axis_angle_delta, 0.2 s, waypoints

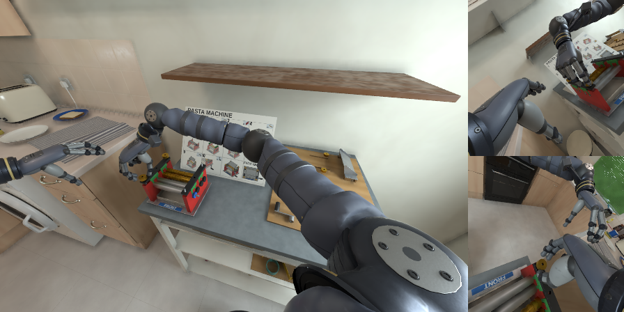R 622 8 153, 0 2 -100, 18 98 2, 30, tips 15 25 124, 24 69 126, 6 69 125, -10 40 63, -21 39 59. L 703 140 194, 19 -54 -82, -27 78 -57, 96, tips 15 12 123, 21 -106 124, 4 -106 125, -13 -107 122, -28 -104 102. Base. Head -33 39. Camera 122 -47 546, 65 -43 -63, -55 -84 0

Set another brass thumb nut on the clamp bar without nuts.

right position: -0.5 -1.2 1.2; rotation: 0.59 -0.06 -0.80 1.9; gripper: 3.0; thumb: 0.0 0.0 0.0; index: 0.0 0.0 0.0; middle: 0.0 0.0 0.0; ring: 0.0 0.0 0.2; little: 0.0 0.0 0.0
left position: 0.0 0.0 0.0
base: 0.0 0.0 0.0
head: 0.1 0.0
